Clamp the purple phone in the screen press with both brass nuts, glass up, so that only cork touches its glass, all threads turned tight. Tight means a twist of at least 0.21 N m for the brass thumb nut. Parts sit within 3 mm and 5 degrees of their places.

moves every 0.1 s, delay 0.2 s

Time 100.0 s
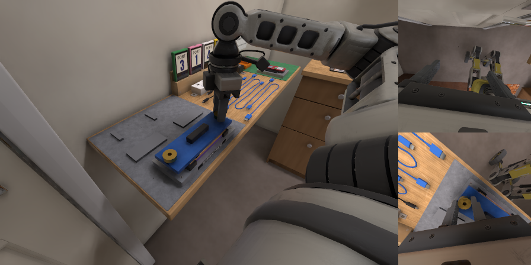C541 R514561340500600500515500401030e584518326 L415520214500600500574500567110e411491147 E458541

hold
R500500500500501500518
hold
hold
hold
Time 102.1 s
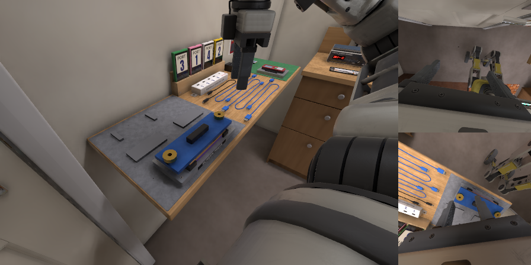C541 R522534334500600500505500400047e585511323 L415520214500600500574500567110e411491147 E458541

hold
hold
hold
hold
hold
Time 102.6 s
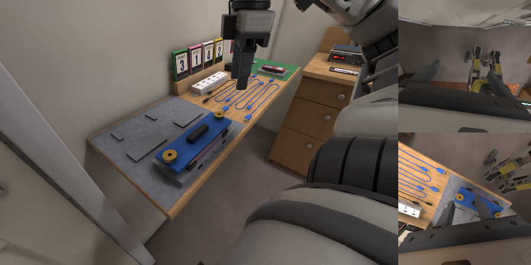C541 R522534334500600500505500400047e585511323 L415520214500600500574500567110e411491147 E458541

done
